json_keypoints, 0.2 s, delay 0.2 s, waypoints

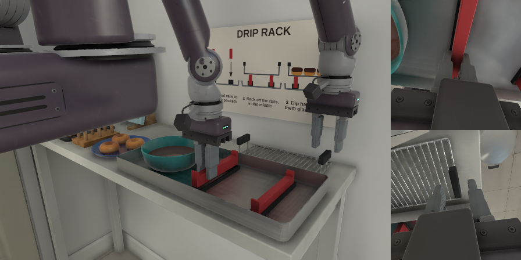R 530 -303 73, 0 1 -100, 0 -100 -1, 38. L 309 -126 38, -1 0 -100, 0 -100 0, 15. Base. Camera -111 -473 298, 71 64 -29, 66 -75 -4
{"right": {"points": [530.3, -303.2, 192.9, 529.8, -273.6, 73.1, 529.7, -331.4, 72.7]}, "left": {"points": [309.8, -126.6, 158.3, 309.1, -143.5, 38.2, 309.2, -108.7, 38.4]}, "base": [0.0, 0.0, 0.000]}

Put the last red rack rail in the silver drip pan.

{"right": {"points": [530.4, -303.4, 192.8, 529.6, -273.7, 73.0, 529.4, -331.4, 72.6]}, "left": {"points": [309.6, -125.3, 152.4, 308.4, -135.7, 32.5, 308.5, -115.7, 32.4]}, "base": [0.1, 0.1, 0.000]}
